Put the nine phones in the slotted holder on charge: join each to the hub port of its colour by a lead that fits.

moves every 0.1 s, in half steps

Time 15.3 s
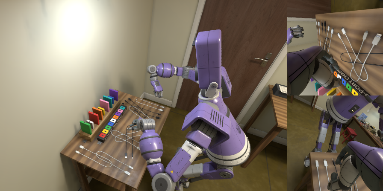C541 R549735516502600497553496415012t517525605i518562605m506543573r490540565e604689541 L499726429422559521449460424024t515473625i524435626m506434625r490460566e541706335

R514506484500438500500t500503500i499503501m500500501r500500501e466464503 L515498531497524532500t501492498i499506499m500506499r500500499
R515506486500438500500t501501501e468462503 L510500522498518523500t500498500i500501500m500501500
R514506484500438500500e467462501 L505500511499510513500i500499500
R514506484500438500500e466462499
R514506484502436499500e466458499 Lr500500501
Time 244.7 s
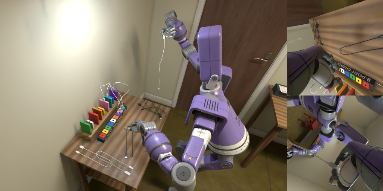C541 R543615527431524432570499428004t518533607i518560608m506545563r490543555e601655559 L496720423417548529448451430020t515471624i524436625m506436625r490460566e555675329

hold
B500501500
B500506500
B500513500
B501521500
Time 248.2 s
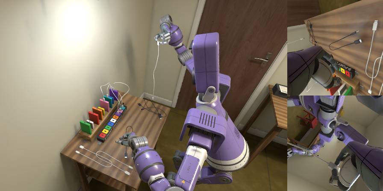C541 R532615503431524432570499428004t518533607i518560608m506545563r490543555e590655536 L485720399417548528448451430020t515471624i524436625m506436625r490460566e544674305

hold
hold
hold
hold
hold
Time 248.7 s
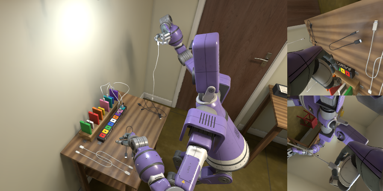C541 R532615503431524432570499428004t518533607i518560608m506545563r490543555e590655536 L485720399417548528448451430020t515471624i524436625m506436625r490460566e544674305

hold
hold
hold
hold
hold
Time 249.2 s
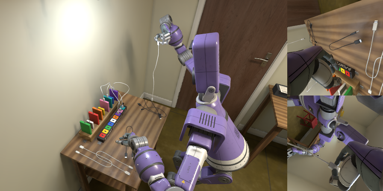C541 R532615503431524432570499428004t518533607i518560608m506545563r490543555e590655536 L485720399417548528448451430020t515471624i524436625m506436625r490460566e544674305

hold
hold
hold
hold
hold
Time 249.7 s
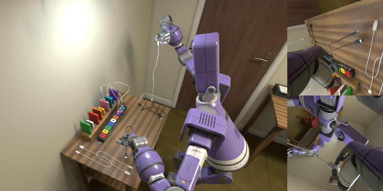C541 R532615503431524432570499428004t518533607i518560608m506545563r490543555e590655536 L485720399417548528448451430020t515471624i524436625m506436625r490460566e544674305

hold
hold
hold
hold
R501520496
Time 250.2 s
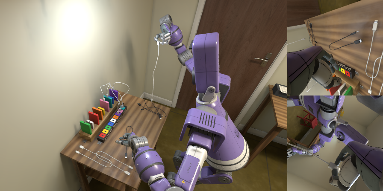C541 R532615503431524432570499428004t518533607i518560608m506545563r490543555e590655536 L485720399417548528448451430020t515471624i524436625m506436625r490460566e544674305

R499542490501500498500
R498560486503500495500
R497568482505500495500
R496576472507500494500e529538508
R492578465506500492500e529534506
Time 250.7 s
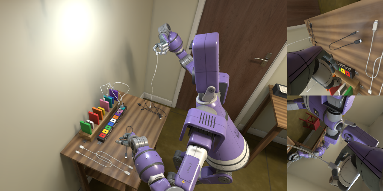C541 R531632498431529433570499428004t518533607i518560608m506545563r490543555e595664538 L485720399417548528448451430020t515471624i524436625m506436625r490460566e544674305

R490580457508500492500e522532504
R487580454508500492500e515530502
R489578453509500489500e513526501
R493576452509502487500e515522500
R499578451511506487500e519520501
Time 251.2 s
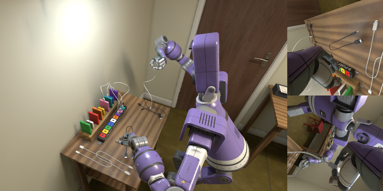C541 R529653486434540437569498427004t518533607i518560608m506545563r490543555e600671538 L485720399417548528448451430020t515471624i524436625m506436625r490460566e544674305

R501582446512508484500e523518502
R508584446514510482500
R513586442515512479500
R517586441515516479500
R515584442514518477500
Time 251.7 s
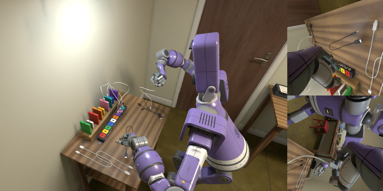C541 R531675472436558450559497420004t518533607i518560608m506545563r490543555e606676539 L485720399417548528448451430020t515471624i524436625m506436625r490460566e544675305

R508588442515522473500e504504501
R499588446515526471500 L501500502
R489584453512532470500 L506504513498506509500
R477580461509538466500 L514510529499512517500
R467572472509542466500 L524516547497520528500
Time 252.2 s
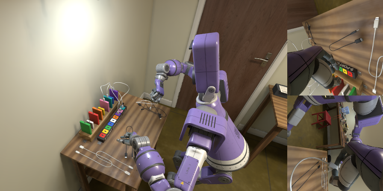C541 R529698461445579474534494406004t518533607i518560608m506545563r490543555e602678538 L486721403415541533448446433020t515471624i524436625m506436625r490460566e544679306

R459566478507542467500 L530520562496524537500
R456562483507542467500 L533520574495530543500
R451564487507544467500e443506481 L537522581495532547500
R446562494514540467500 L537524579495532547500
R440562502517534466500 L537524581495532547500
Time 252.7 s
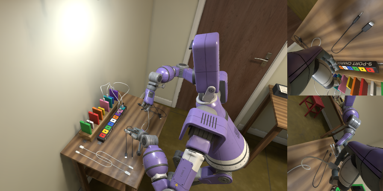C541 R518715458466594499497498400004t518533607i518560608m506545563r490543555e588680533 L495726423416510554458425449020t515471624i524436625m506436625r490460566e547702316

R433558513523526464500 L535524581495534547500
R431556519527518463500 L533524580493534548500
R428552526530512465500 L533526582493534550500
R431548530530508467500 L533524580495534547500e501546549
R443538526527504472500 L532522576495532543500
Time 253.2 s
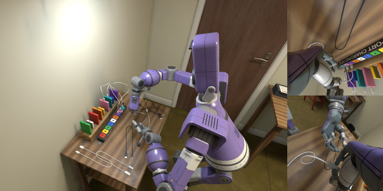C541 R504728464494597523487522403004t518533607i518560608m506545563r490543555e566679519 L503730443435484574478410462020t515471624i524436625m506436625r490460566e548716328

R456528521521502479500 L530518570495528541500
R476514511512500490500 L521514554495522533500
R491506505 L518512541496518524500
L508506523497510513500
hold
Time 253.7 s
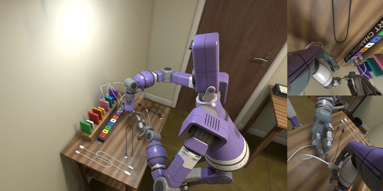C541 R498731467504595532489533406004t518533607i518560608m506545563r490543555e558678512 L509733456455473585496405468020t515471624i524436625m506436625r490460566e546721336

hold
hold
hold
hold
R502500501
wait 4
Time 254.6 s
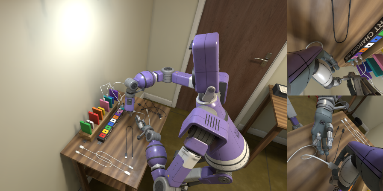C541 R498731467503595532489533406004t518533607i518560608m506545563r490543555e559678512 L509733456455473585496405468020t515471624i524436625m506436625r490460566e545721336

hold
L490498515504502501500
L480494531508502500500
L475490536508502498500
L476490534506500498500
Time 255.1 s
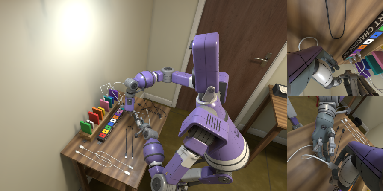C541 R498731468503595532489533406004t518533607i518560608m506545563r490543555e559678512 L505731461456469584495407464020t515471624i524436625m506436625r490460566e543722340

L477490529
L482492524t500497500i500502500m500502500
L490494515t500495500i500505500m500504500
hold
L500500500t500496500i500505500m500504500
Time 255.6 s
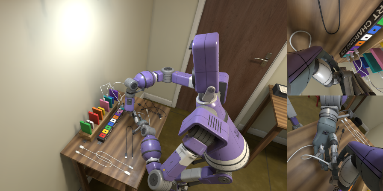C541 R498731467503595532489533406004t518533607i518560608m506545563r490543555e559678512 L502730466455469584495407463011t515466624i524440625m506440625r490460566e539722345

Lt500496500i500505500m500504500
Rt503516490i503485492 Lt500496500i500505500m500504500
Lt500496500i500505500m500504500
Lt501494498i499504499m500502499
Lt502478491i497510495m499508495r500500498
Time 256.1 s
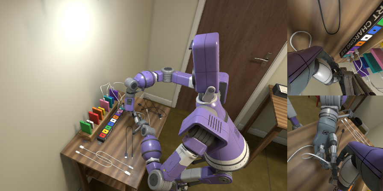C541 R498731468503595532489532406004t519533607i518559608m506545563r490543555e559678512 L502730465455469584495407463004t515463624i524445626m506443625r490460566e539722345

Lt505465481i496517491m499515491r500500497
Lt506462478i496520490m499517490
Lm498517491r500500497
Lr500500497
Lt506464480i498521490
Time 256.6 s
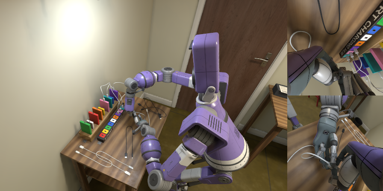C541 R498731468503595532489533406004t520533606i518559609m506545563r490543555e559678512 L502730465455469584496407463001t514460623i521444625m507444624r490459561e539722345

Lr500500497
hold
hold
Rt500508496i502492496 Lm497518490r500499498
Rt500501500i500499500
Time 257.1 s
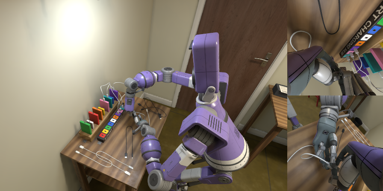C541 R498731467503595532489533406004t519533606i519560609m506545563r490543555e559678512 L502730465455469584495407463001t515461623i523445625m508444624r490459558e539722345

Rt500499500i500501500
Rt500498500i499502500 Lr500499498
Rt500497500i499502500
Rt500497500i499503500
Rt499493501i499508499m500499504r500499504
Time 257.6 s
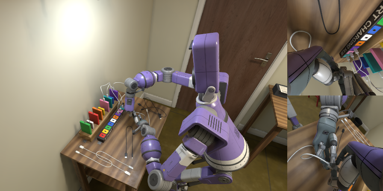C541 R498731467503595532489532406010t519529607i518563609m506545563r490543556e559678512 L502730466455469584495407463001t515461623i523445625m508444624r490458556e539722345

Rt498495500i499507499m500498507r500499505
Rt498497499m500498507r500499506
Rt499500499i500501499m500500506r500499505
Rm500501505r500499505
Rr500499504
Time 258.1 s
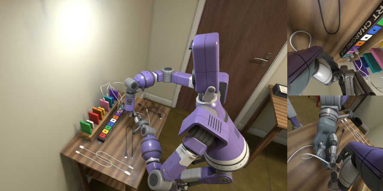C541 R498731467503595532489533406016t517525606i517569607m506543573r490541564e559678512 L502730466455469584495407463001t515461623i523445625m508444624r490458556e539722345

hold
hold
R498494499
R491484498
R487472504
R488466518e497474503
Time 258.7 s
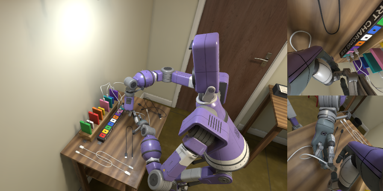C541 R497728468503595532489532406016t517525606i517569607m506544574r490540566e558677511 L502730465455469584495407463001t515461623i523445625m508444624r490458556e539722345

R499460542498504501500 L496500501503498495500t506464480i497520491m496519490r500499500
R515456568496508501500 L492502502506494486500
R536470585490518503500 L487502504511490474500
R558496590485528506500 L483502507515486465500i499522489
R578520592481536507500 L479500506519482455500
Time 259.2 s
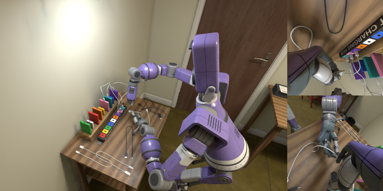C541 R503721484504596526477526406016t517525606i517569607m506544574r490540566e570674524 L499730466445471578483412456001t516461624i520444626m508445624r490457556e541724347

R584526591479536508500e636516576 L475500507521480450500e524524526
R586528590480538510500 L473500508523478448500t503464479i496519490
R583526589480538510500 L473500508523478448500
R583528589479538508500 L473500508523478448500i495518492m497518489
R578526584479534508500 L471500508523478448500
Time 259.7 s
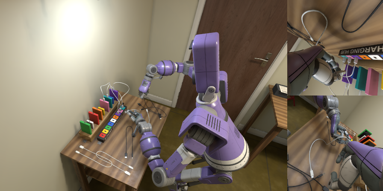C541 R524728506502600507446507416016t517525606i517569607m506544574r490540566e605677539 L492731467422487562459436435001t516461624i524445625m507445625r490457556e546729355

R568522572483530507500 L471498508523478448500
R553518556487524506500 L471498506523478448500t504465480i497522489m500516490
R533510534492514502500 L471498506523480448500i497524488m501515491
R514506515 L469500507522480446500
R501502504500502500500 L469498507521478448500t505463479i495522490m500518490e514512550
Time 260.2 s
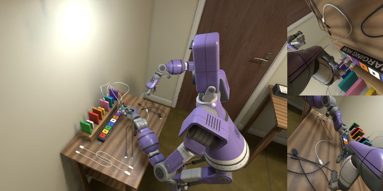C541 R535732518498600497432497427016t517525606i517569607m506544574r490540566e623674540 L485732468413512548451470418001t516460623i524444626m504444624r490457556e549733365

L466498505521478448500t504467482i494520491m502515492
R500500500 L469500507521478450500t503474487i494516493m502510495e496500537
L467504507521480455500t502475488i493515494m501511495e482492524
L469518507515486465500t502474488m500512494e476490511
L471536508511492478500i495517493e478490502
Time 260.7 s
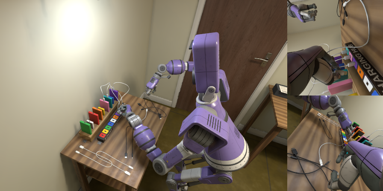C541 R535732518498600497432497427016t517525606i517569607m506544574r490540566e623674540 L476734470418544537462508408000t518459623i525444626m506446624r490457556e547732373

L475548507504496491500
L479546508
L485534506
L492518502
hold
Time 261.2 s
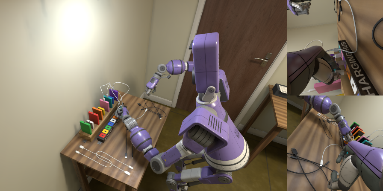C541 R535732518498600497432497427016t517525606i517569607m506544574r490540566e623674540 L471744471419546536465511407000t518459624i525444626m506446624r490457556e544731373

hold
hold
hold
L501500502
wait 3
R485494483504492499500 L502484499
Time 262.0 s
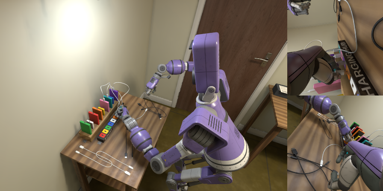C541 R535732518498600497432497427016t517525606i517569607m506544574r490540566e623674540 L471744471419546536464511407000t518459624i525444626m506446624r490457556e544731374

R467486466507484496500e452506501 L506470498
R446476440513476494500e418510498 L520470490
R431470426516470491500e396510492 L541478482
R424466413518466491500e374508481 L570484470
R416462409520464490500e358498467 L589486462497502505500
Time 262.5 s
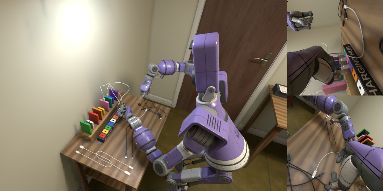C541 R521726503503600509449509414016t517525606i517569607m506544574r490540566e601676538 L480737468419546536464511407000t518459624i525444626m506446624r490457556e550734370

R418464409521464492500 L584490466491510521500t501471486i495518492m499512494
R418464409521462492500 L568492477481516536500t501468483i495520491m499514493
R421466412520464490500 L543494490476522548500t502465480i495522490m499516491
R425466417518466491500 L525494499473524553500t501471485i498520491m500511494
R440474434515472494500 L513496503473524553500t499473486m500507496
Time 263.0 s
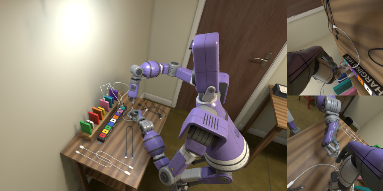C541 R501717482505596527480528406016t517525606i517569607m506544574r490540566e567672522 L494735463413526542453483414000t521458623i521442627m506452622r490457556e555734359

R457482450510480497500 L513496503475524553500t499469483i499523490m499509495
R478490473506490498500 L515496502475524551500t499466480i498526489m499510494e470482473
Re489488491 L513494501473524551500t499465479i498527488e470480475
L511496501471524554500t498468482i497525489m499507495
L511496501473524553500t499465479i494527488m500509494
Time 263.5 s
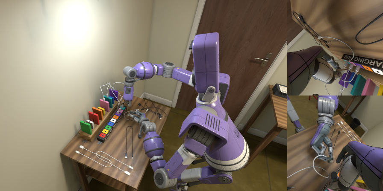C541 R496714475504594533489533406016t517525606i517569607m506544574r490540566e558669514 L498732464418498558454442433000t521457623i526442627m504454621r490457556e547729352

L511496501473524553500t500464479
R500500500 L511492501473524553500i493526488
L509492502475524551500
L508494500476522546500
L506496500481518536500
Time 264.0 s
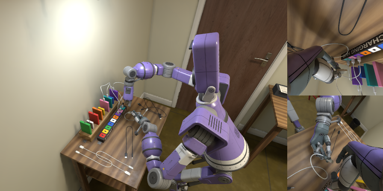C541 R496714475504594532489533406016t517525606i517569607m506544574r490540566e558669514 L501730465438480576477413457000t520457623i525441627m505455620r490457556e538722348

L504496501487512527500t500471484i494524490m500506497
L502496501494508514500t499475487i495521491m500504498
hold
Li493520492
hold
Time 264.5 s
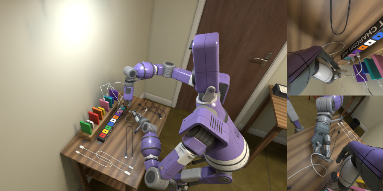C541 R496714475504594532489533406016t517525606i517569607m506544574r490540566e558669514 L502729466446477581486408464000t520457623i524441627m505454621r490457556e535720347

L500500500500498500500
L501500502498490499500
L503498503496480495500
L504496507496470493500
L504494507493462491500e548550561
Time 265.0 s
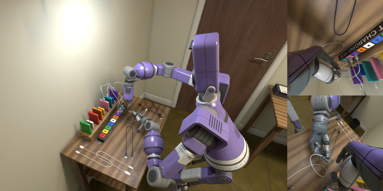C541 R496714475504594532489533406016t517525606i517569607m506544574r490540566e558669514 L502729466436480574487407465000t520457623i524441627m505454621r490457556e539725352

L504494507494466493500t500472486i495523491m500506497
L502496506496472495500
L501498502499484496500t499473486i495522491
Lt500473487i493520492
Li491517493
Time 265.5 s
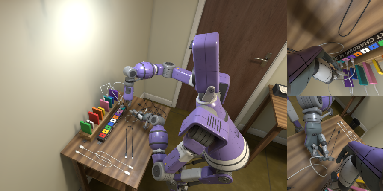C541 R496714475504594532489533406016t517525606i517569607m506544574r490540566e558669514 L502728466422486560490407465000t515456623i530447626m505454621r490457556e546731362

Lt503480491i491513495m500503499
hold
Lt503476488i493518492m500505497
Lt503474487i493520491m500506497
R500500500499500502500 Lm500505497
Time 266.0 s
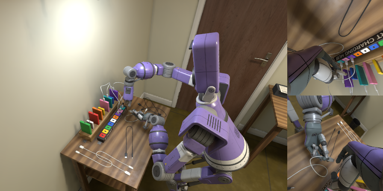C541 R496714475504594532489533406016t517525606i517569607m506544574r490540566e558669514 L502728466422486560490407465000t516456623i523441627m506455620r490457556e546731362

R499504496493496506500 Lt503474487i497523491
R500508492484494509500 Lm500501500
R501512487475490515500
R500516485466486520500
R501520481461484523500
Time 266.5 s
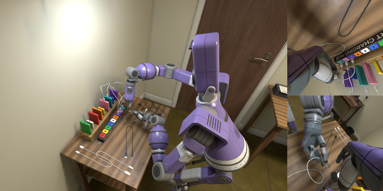C541 R495716472493598517493516402016t517525606i517569607m506544574r490540566e563674517 L502728466422486561490407465000t517457623i517440627m505458619r490457556e546731361

R500526479460484526500
R501536481465486522500
R500544484474488518500
R501542487486494508500
R504536493495498504500
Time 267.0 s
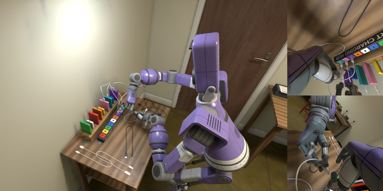C541 R495724467477597489504490401016t517525606i517569607m506544574r490540566e570688520 L502728466422486561490407465000t517457623i517440627m505458619r490457556e546731361

R507530496
R508526498t500503500i500498500e507506502
R504514499t500505500i500496500
Ri500496500
Ri500496500
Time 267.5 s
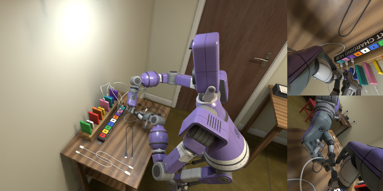C541 R496730466476596488504489401011t517529606i517566607m506544574r490540566e572689520 L502728466422486560490407465000t517457623i517440627m505458619r490457556e546731361

Rt500497500i501496501
R500500500i501496501
Ri501495500
Ri500494500
Ri500495500
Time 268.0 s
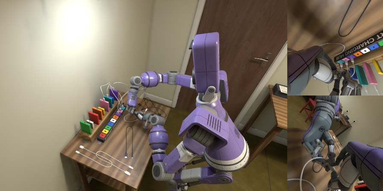C541 R496730466476596488504489401011t517526606i518559608m506544574r490540566e572689520 L502728466422486561490407465000t517457623i517440627m505458619r490457556e546731361

Ri500495500
Ri501495500
Rt500501500i500499499
Rt500505499i500497498r500500499
Rt500502500i500497500r500499500
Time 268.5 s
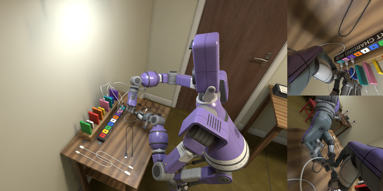C541 R496730466476596488504489401006t517528606i519554607m507544574r490540566e572689520 L502728466422486561490407465000t517457623i517440627m505458619r490457556e546731361

Rt500505500r500500501
Rt500502499i500499499r500500501
Rt501504498i501498497m500500498r500501498
Rt501505498i501496497m500500497r500500497
Rm500500497r500500497
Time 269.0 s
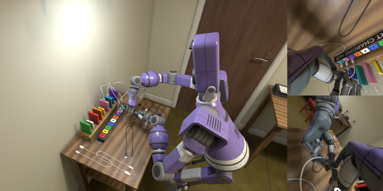C541 R496730466476596488504489401000t518533605i520551606m507544572r490541564e571689520 L502729466422486560490407465000t518457623i517440628m505458619r490457556e546731361

Rm500500497r500500497
Lt502470484i502526489m500503498
Ri500498499m500500499 L499498502t503465479i501529487m499505496
Rt500499500i500499500m500500501r500500501 Lt503464478i499531486m500506496
Ri500502501
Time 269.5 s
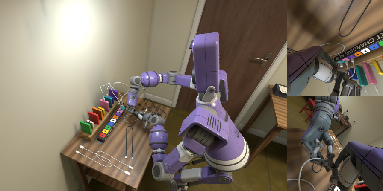C541 R496730466476596488504489401000t518535605i520549606m507544569r490541562e571689520 L502729467422486560490407465000t517455623i525440628m505458619r490457556e546731362

Rt500498501i500503501
Rt500497500i499504501 Li492529487
Rt500497500i499504501
Rt500494500i499510501m500500501r500500501
Rt499490502i498520502m500500502r500500502
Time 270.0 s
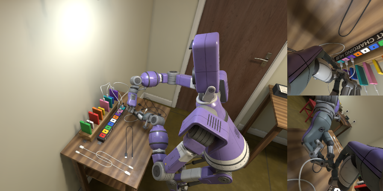C541 R496730466476596488504489401004t518530605i519554605m507544571r490541563e571689520 L502728467422486560490407465000t516455623i525441628m505458619r490457556e546731362

Rt499492502i497522502r500500502
Rt499497500i497518501m500500502r500500502
Rt500502499i499503500m500500502
Ri500495500
hold
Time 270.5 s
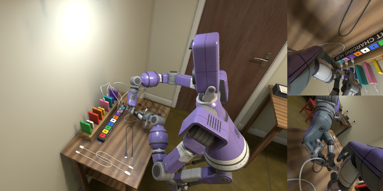C541 R496731466476596488504489401019t517524606i517573607m507544574r490541566e572689520 L502728467422486561490407465000t516455623i525441628m505458619r490457556e546731362

hold
R500498500
R499486502
R497474503
R494470502505502496500
